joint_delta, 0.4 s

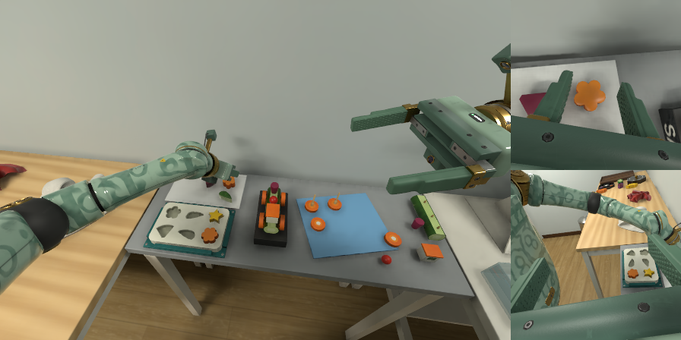R joints 46 50 -22 119 -73 82 -69, 367 -124 399, -14 97 -20, 99 15 1, 110. L joints 58 34 -68 84 55 -58 -130, 623 155 74, 62 -24 -75, -34 -94 2, 51. Torso joints 390. Base. Camera 130 9 580, 71 8 -70, 11 -99 0

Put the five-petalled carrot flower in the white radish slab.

L496499499496491507500500 B500500500
